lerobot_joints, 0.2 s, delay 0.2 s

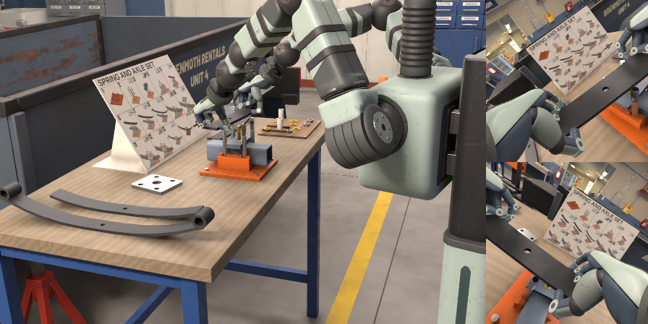R joints 132 36 52 101 39 -5 -19, 571 -123 961, -3 31 -95, 100 8 0, 24, tips 13 15 91, 13 66 91, 6 37 53, -9 36 47. L joints 153 -11 14 105 -2 -5 31, 556 34 962, 3 -30 -95, -100 -10 0, 24, tips 13 -15 91, 13 -66 91, 5 -37 53, -8 -36 47. Torso joints 634. Base. Camera -358 1155 1388, 56 -76 -34, -81 -58 -3
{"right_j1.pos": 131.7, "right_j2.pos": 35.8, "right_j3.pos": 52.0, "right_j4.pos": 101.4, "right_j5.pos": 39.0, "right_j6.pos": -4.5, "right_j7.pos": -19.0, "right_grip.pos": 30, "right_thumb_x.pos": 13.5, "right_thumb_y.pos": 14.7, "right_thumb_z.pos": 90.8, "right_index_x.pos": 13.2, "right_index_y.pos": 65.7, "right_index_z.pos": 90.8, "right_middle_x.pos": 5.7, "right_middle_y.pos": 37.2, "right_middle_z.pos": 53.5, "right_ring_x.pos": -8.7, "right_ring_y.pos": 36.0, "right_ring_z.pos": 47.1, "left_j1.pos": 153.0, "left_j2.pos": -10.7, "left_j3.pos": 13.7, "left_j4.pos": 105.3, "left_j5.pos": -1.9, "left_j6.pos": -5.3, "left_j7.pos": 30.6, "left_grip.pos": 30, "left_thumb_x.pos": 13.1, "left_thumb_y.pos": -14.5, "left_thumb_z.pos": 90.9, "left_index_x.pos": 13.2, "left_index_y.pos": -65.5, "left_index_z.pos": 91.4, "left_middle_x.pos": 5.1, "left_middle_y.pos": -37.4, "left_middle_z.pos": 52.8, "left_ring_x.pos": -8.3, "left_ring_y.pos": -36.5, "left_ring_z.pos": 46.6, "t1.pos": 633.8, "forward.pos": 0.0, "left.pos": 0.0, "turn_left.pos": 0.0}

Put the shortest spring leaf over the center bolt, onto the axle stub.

{"right_j1.pos": 129.6, "right_j2.pos": 38.9, "right_j3.pos": 48.6, "right_j4.pos": 90.2, "right_j5.pos": 34.2, "right_j6.pos": -16.6, "right_j7.pos": -34.9, "right_grip.pos": 11, "right_thumb_x.pos": 15.2, "right_thumb_y.pos": 30.1, "right_thumb_z.pos": 86.3, "right_index_x.pos": 15.2, "right_index_y.pos": 50.7, "right_index_z.pos": 86.8, "right_middle_x.pos": 5.7, "right_middle_y.pos": 37.7, "right_middle_z.pos": 53.0, "right_ring_x.pos": -8.6, "right_ring_y.pos": 35.7, "right_ring_z.pos": 47.8, "left_j1.pos": 149.2, "left_j2.pos": -12.6, "left_j3.pos": 26.8, "left_j4.pos": 98.2, "left_j5.pos": 15.6, "left_j6.pos": -9.2, "left_j7.pos": 38.8, "left_grip.pos": 11, "left_thumb_x.pos": 14.2, "left_thumb_y.pos": -30.2, "left_thumb_z.pos": 85.9, "left_index_x.pos": 15.3, "left_index_y.pos": -49.5, "left_index_z.pos": 85.6, "left_middle_x.pos": 5.1, "left_middle_y.pos": -37.5, "left_middle_z.pos": 52.7, "left_ring_x.pos": -8.3, "left_ring_y.pos": -36.5, "left_ring_z.pos": 46.5, "t1.pos": 633.6, "forward.pos": 0.2, "left.pos": -0.1, "turn_left.pos": 0.0}
